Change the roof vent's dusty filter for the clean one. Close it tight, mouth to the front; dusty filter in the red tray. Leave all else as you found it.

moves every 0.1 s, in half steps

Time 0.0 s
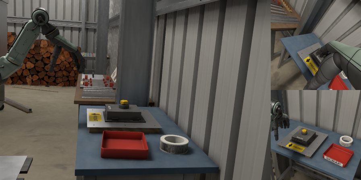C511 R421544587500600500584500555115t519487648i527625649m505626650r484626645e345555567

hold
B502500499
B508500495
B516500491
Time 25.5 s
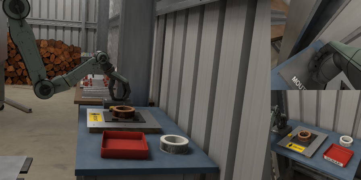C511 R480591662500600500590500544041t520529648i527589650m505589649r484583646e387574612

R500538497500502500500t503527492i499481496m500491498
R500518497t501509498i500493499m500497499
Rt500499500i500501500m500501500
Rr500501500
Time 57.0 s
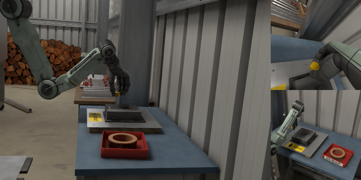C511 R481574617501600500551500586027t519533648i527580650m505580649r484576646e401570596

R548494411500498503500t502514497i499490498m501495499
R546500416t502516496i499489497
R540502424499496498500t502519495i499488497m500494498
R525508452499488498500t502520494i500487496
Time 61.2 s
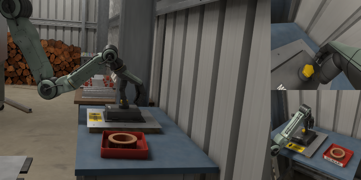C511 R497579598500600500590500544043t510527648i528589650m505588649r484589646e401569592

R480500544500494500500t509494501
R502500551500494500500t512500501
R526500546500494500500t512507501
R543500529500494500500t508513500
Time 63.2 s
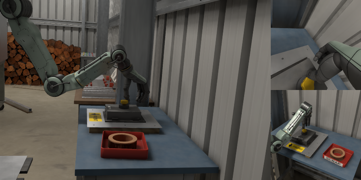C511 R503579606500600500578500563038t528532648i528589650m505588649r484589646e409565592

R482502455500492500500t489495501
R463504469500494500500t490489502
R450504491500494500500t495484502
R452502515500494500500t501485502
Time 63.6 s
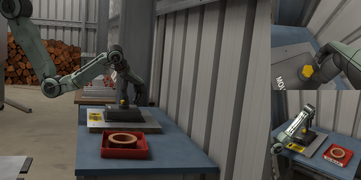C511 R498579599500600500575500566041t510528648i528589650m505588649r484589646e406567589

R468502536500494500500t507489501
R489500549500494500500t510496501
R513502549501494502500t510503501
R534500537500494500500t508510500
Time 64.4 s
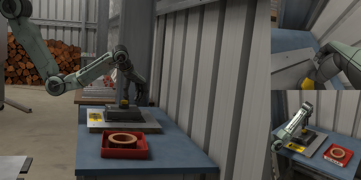C511 R502579608499600500569500573038t528532648i528589650m505589649r484589646e411564592

R489502451500492500500t490497500
R467502465500494500500t491490501
R453502485500494500500t496486502
R451502508500494500500t501484503
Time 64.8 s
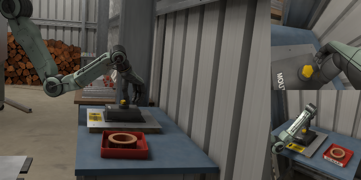C511 R498579600500600500565500576039t510530646i528589650m505588649r484589646e409565588

R461502531500494500500t508488503
R482500547500494500500t511495502
R507500552500494500500t511503501
R529500543501494502500t508510500
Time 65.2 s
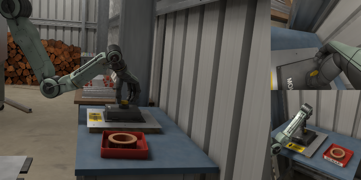C511 R493579608500600500562500579061t521509650i528589650m505588649r484589646e406567592

R542500522501494502500t502515499
R546500498502494499500t497517499
R539498472500494497500t494515499
R521502453500492500500t491505499
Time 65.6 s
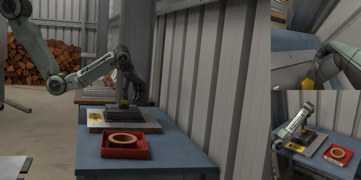C511 R501579609500600500558500581038t528531648i528589650m505589649r484589646e413563591

R495502451500492500500t489498500
R473502460500494500500t490490501
R455504478500494500500t493484503
R450504488500494500500t500480503
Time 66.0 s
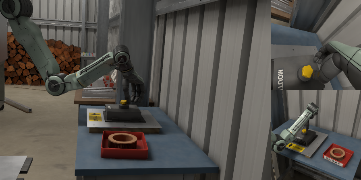C511 R497579601500600500554500584035t510535646i528589650m505589649r484589646e411563588

R460504484t506483503
R476502484t510490502
R492500491t506499501
Rt504504500
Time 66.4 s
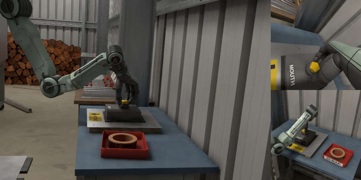C511 R491580598500600500553500585052t518518649i528589650m505589649r484589646e407566587

hold
R499500498t501504499
R499500498500510500500t500503500i500498501m500498501r500498500
R499502498500534500500t500505499i500498500m500499500
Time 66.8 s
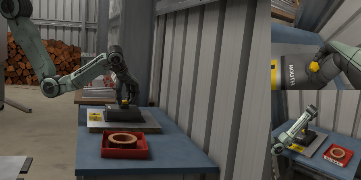C511 R492580598500600500556500583046t519523648i528589650m505588650r484589646e407566587

R500502500500552500500t500500501i499500500r500499500
R500502500500558500500t500502500i500498500m500497500r500496500
R500502500499550498500t500504500i500495500m500495500r500496500
R500502500499526498500i500495500m500496500r500496500
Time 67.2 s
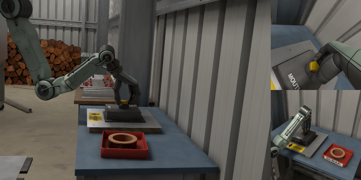C511 R492580598500600500584500555040t519526649i527586650m505585650r484585646e399570591

Rt501514498i500493499m500497499
Rt500499500i500499500m500499500
R500500500t500498500m500497500r500497500
Rm500496500r500494500
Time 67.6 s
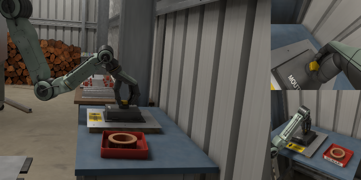C511 R492580598500600500585500552034t520529648i527583650m505581650r484582646e398571591

Rm500496500
Rm500496500r500494500
Rm500496500r500494500
Rm500496500r500494500
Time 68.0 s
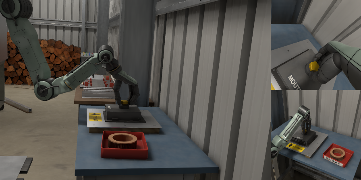C511 R492580598500600500585500552032t520529648i527583650m505577650r484575646e398571591

Rt501511498i500493499m500498499r500500499
Rt502526493i499485496m500494497r500502500
Rt503534489i499481494m500491496
Rt503526492i499485495m500493497
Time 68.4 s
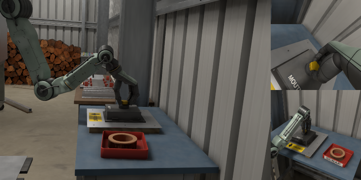C511 R492580598500600500585500552026t519533648i527581650m505576649r484575646e398571591

R500500500500514500500t503527492i500482495m501491497r500499500
R500500500500546500500t504530490i499480494m501490497
R500500503500572500500t504531489
R500500503500580500500t505528491i498482495r500499500
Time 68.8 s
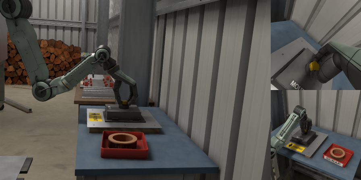C511 R491580598499600500597501523025t517534648i528580650m505576650r484574646e394572595

R500500500499580498500t507531489i499480494m501489496
R500500500499580498500t509536487i499477493m501488495
R500500500499582498500t510532488i498480493m501489495
R500500500500584500500t512536486i497478492m500487494
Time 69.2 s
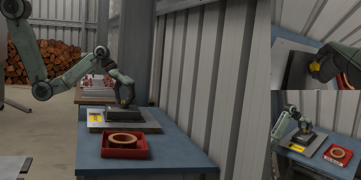C511 R491580598500600500593500463025t514534647i529579650m505576650r484573646e392573601

R502500499500584500500
R501500502498586501500t514536486m500488495
R503498503497584500500t517535486
R505496503497552500500
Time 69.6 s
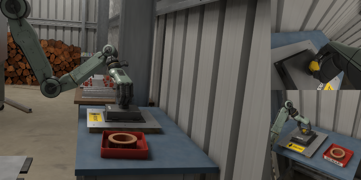C511 R491581598500600500552500414020t509537646i528579649m504572648r484573646e400570607

R505496503498518501500t521533487i499477492m501493497
R504496505
Rt523534487
Rt516525492i498482494m501495498
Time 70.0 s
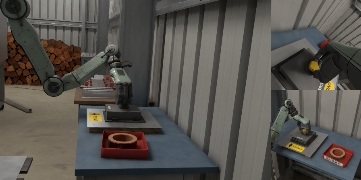C511 R491581598500600499545499411019t510537646i529580650m505572648r484573646e402569608

Rt506509498i499494498m500498499
Rt499500500i499500500m500501500
R507498502t499499500r500501500
R507498502502494499500i499500500m500501500r500502500
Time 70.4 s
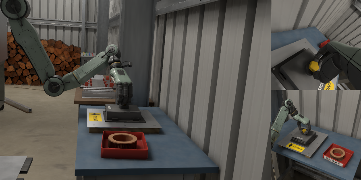C511 R491581598500600499544499410023t508535646i528581650m504574649r484573646e402569608

R504498502503462500500t501499500i500501500
R504498502501426502500t502498500i501503500m500502500r500504500
R501500502500414500500t505493501i500507500m500508500r500508500
R500500500502414499500t509491501i499508500m501512500r500512500
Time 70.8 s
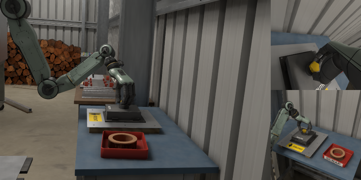C511 R491580598499600500579500439031t510531647i529585650m504578649r484578646e395572604

R500500500502418499500t510492502i499505500m501512500
R500500500500420500500t506497501i499500500m501505501
R500502500500420500500m500500501
R499500498503420500500i500497500
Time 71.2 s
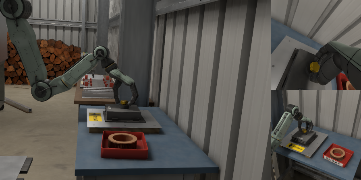C511 R492580599500600499600500498045t519525648i527588650m505588650r484587646e392573598

R500500497503418500500t501501500
R500500497501418502500t501502501i500498500m500498500r500498500
R500500497501416502500t501504501i500496500m500496500r500496500
R499500498503416500500t500501500i500499500m500499500
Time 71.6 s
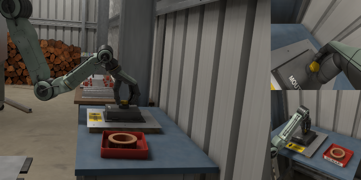C511 R492580598500600499582501558040t519527649i527585650m505585650r484586646e399570591

R499500498503440500500t501511498i500493499m500496499
R500500500501476502500t500502500i500499500m500499500
R500500500t500509498i500495499m500497499
Rt499498500i500501500m500500501r500499500
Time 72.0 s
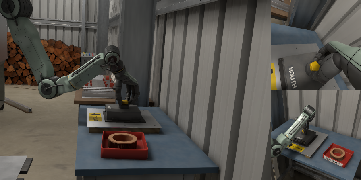C511 R491580598500600500564500577032t520531648i527582650m505582649r484584646e404567588

Rt500498500m500497500r500496500
Rm500496500r500495500
Rm500495500r500495500
Rm500495500r500495500
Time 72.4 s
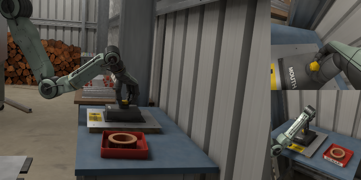C511 R492580598500600500564500577033t520529648i528583650m505579650r484579646e404567588

Rm500498500r500495500
Rt501509499i500496500m500498499r500499500
Rt501518496i499491498m501496498
Rt501518496i499491498r500501500
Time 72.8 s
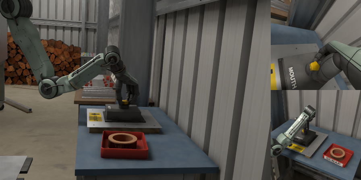C511 R492580598500600500564500577029t520532648i527581650m505578650r484576646e404567588

R500500500500526500500t501519495i499490498m501494498
R500500503500564500500t502522494i500488497m500493497
R500498503499582498500t504527491i500485495m500491496
R501498502499584498500t507530490i499484495m500490496
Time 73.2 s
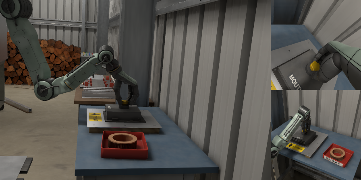C511 R491581598499600500588501547026t514534648i528579649m505578650r484576646e397571592

R501498502499584498500t512535486i498482493m500488495
R501498502499584498500t515534487i498482494
R500496500499576498500t519533488
R501496504499544498500t520532488i498480494m501492497
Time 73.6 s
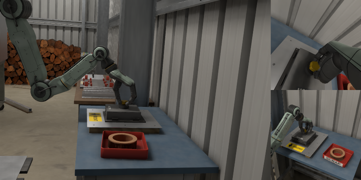C511 R491581598499600500599501488020t508538646i529580649m504574648r484576646e391573598

Rt522531488i498480493
hold
R502496509t523531488i498479493
Rt516523493i498485495m500495498
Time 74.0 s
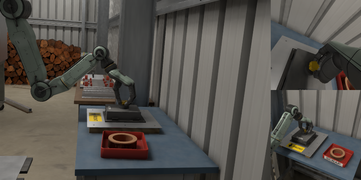C511 R491581598500600500598500482020t509538646i528580649m505574648r484576646e391574599

Rt505507499i499496499m500499500
Rt499500500i501500500m500501500
Rt500499500i500501500r500501500
R501498507m500501500r500502500
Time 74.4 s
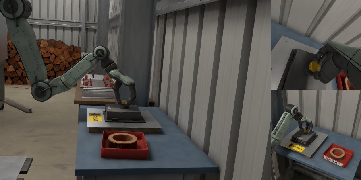C511 R492581598500600500598500482024t506535646i529581650m505576649r484576646e391573599

R500498503t502500500i500501500
R500494503t503498500i500503500m500503500r500504500
R501474504t507492501i500508500m501509500r500509500
R501454510500498500500t509495501i499503500m501506500r500505500
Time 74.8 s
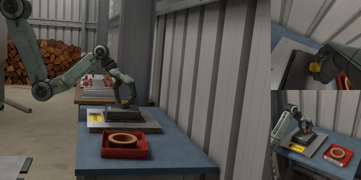C511 R492578599500600500598500482032t509532647i528585650m505580649r484581646e393573599

R499450527500488500500t509494501i499504500m501507500r500506500
R499456548500478500500t506494501i499505500m500506500r500506500
R498460562501470502500t503491501i500509500m500509500r500509500
R498460571501466502500t501490501i500511500m500510501r500510500
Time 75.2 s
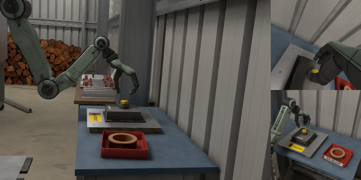C511 R491568608500600500600500497048t518523648i527592650m505589649r484590646e399570601

R497462574500466500500t501489501i500511500m500511501r500511500
R499464569500468500500t501491500i500508500r500508500
R499470557501474502500i500504500m500505500
R498478541501480502500i500500501
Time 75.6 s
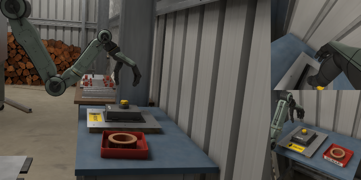C511 R491560623500600499598500520070t519512648i527603650m505600650r484601646e406567605

R500488521i500498500
Ri500497500
hold
hold
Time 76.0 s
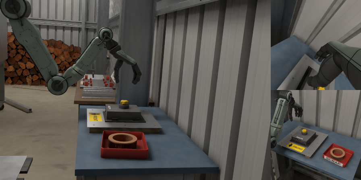C511 R491559626500600500597500525070t519511648i527601650m505601650r484601646e408566606

R500500500
hold
hold
hold
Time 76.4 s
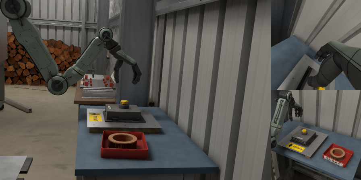C511 R491559626500600500597500525070t519511648i527600650m505601650r484601646e408566606

hold
hold
hold
hold
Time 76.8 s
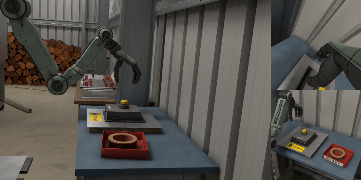C511 R491559626500600500597500525070t519511648i527600650m505601650r484601646e408566606

done
